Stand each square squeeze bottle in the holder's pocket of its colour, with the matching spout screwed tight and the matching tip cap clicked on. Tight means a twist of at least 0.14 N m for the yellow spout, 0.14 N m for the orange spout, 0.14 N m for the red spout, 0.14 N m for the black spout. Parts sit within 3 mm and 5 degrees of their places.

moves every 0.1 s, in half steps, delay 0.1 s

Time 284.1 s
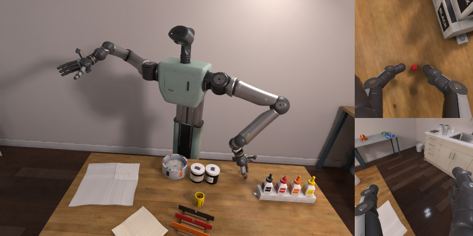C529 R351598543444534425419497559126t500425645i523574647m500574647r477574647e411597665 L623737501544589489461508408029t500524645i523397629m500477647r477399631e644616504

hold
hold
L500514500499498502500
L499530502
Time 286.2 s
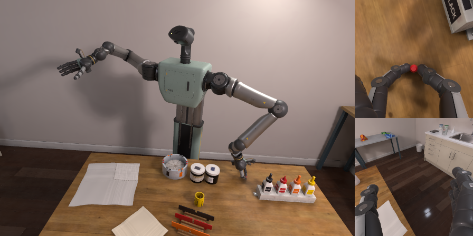C529 R351598543444534425419497559126t500425645i523574647m500574647r477574647e411597665 L623744502543590489461507408010t500515645i523398629m500487647r477400632e642620501

Lt500477487i500506505m500535478r500505504
Lt500477488i500506505r500505504
Lt500478489i500506505r500506504
Li500507505m500535478r500505504
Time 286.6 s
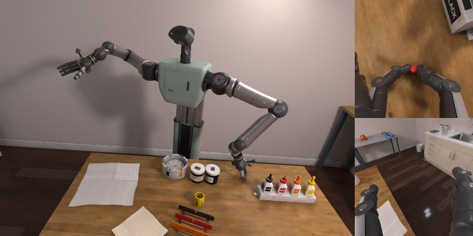C529 R351598543444534425419497559126t500425645i523574647m500574647r477574647e411597665 L623744502543590489461507408007t500512644i523405635m500488646r477406637e642620501

Li500507504r500504503
Li500504503r500505503
Li500505503r500502501
hold
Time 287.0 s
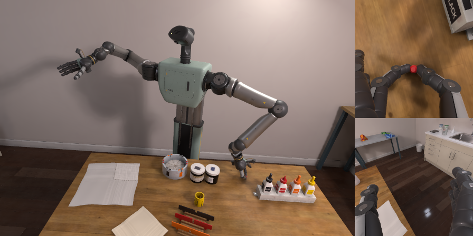C529 R351598543444534425419497559126t500425645i523574647m500574647r477574647e411597665 L623744502543590489461507408007t500512644i523411640m500488646r477413641e642620501

L502488501i500502501r500502501
L502464499i500502501r500504502
L508436494
L513414489i500502501r500504502
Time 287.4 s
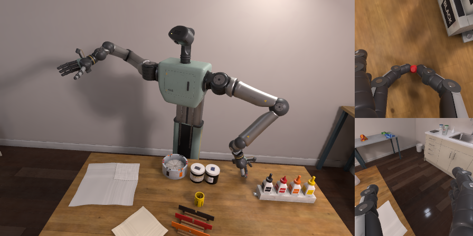C529 R351598542444534425419497559126t500425645i523574647m500574647r477574647e411597665 L623739501543590489461507408007t500512644i523415642m500488646r477415642e643617503

L519404485
L522398481t500479489i500502501r500504502
L527398478
L532402474e523446575
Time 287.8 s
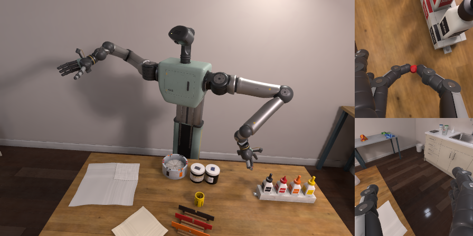C529 R351598543443534425419497559126t500425645i523574647m500574647r477574647e411597665 L627717497542590489461507408007t500512644i523417643m500488646r477419644e650603514

L541412464
L555426453e509454563
L566448442e502458538
L573472433e501476525
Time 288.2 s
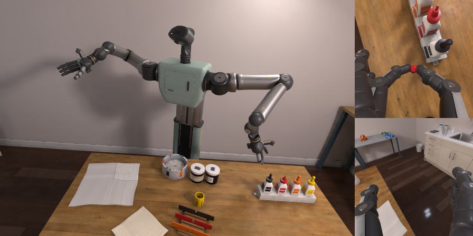C529 R351598543443534425419497559126t500425645i523574647m500574647r477574647e411597665 L638700488543590489461507408007t500512644i523418644m500488646r477420645e654592529

L578490430
L575498432
L561504446
L539512465
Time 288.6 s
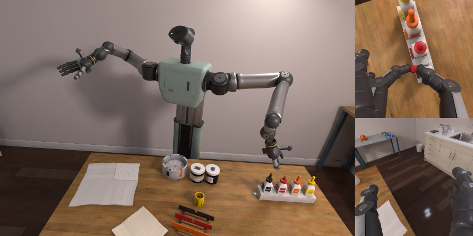C529 R352598543444534425419497559126t500425645i523574647m500574647r477574647e411597665 L654698473543590489461507408007t500512644i523418644m500488646r477420645e654589532

L519514483
hold
hold
hold
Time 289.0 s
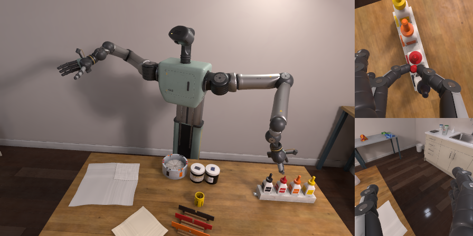C529 R352598543444534425419497559126t500425645i523574647m500574647r477574647e411597665 L657700470543590489461507408007t500512644i523418644m500488646r477420645e654590530

hold
L504500501
L507502498502500499500
L509504496505500497500
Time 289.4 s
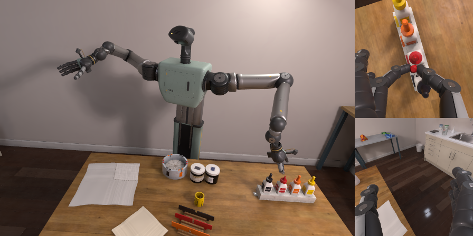C529 R351598543444534425419497559126t500425645i523574647m500574647r477574647e411597665 L658700470543590489461507408007t500512644i523418644m500488646r477420645e654590530

L507504496505500497500
L507504496504500499500
L509502496506500500500
L509502496507500498500
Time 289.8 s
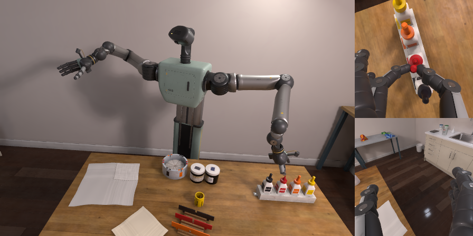C529 R351598543444534425419497559126t500425645i523574647m500574647r477574647e411597665 L660701469544589493461512409007t500512644i523418644m500488646r477420645e653592527

L509504496505500497500
L509504496504500499500
L509504496504500499500
L504504499
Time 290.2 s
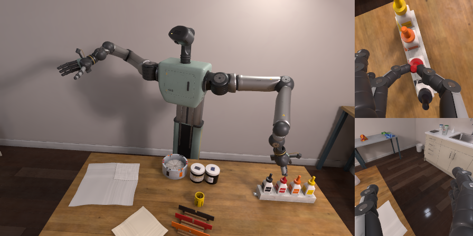C529 R352598543444534425419497559126t500425645i523574647m500574647r477574647e411597665 L662702468545589496461516409007t500512644i523418644m500488646r477420645e653593524

L499506502
L499508502
L499508502
L499508502
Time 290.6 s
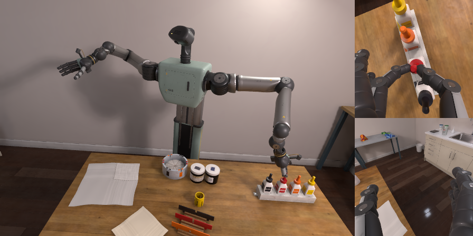C529 R351598543444534425419497559126t500425645i523574647m500574647r477574647e411597665 L662704467545589497461517409007t500512644i523418644m500488646r477420645e652594523

L499510502
L500510500
L500510500
L501510502
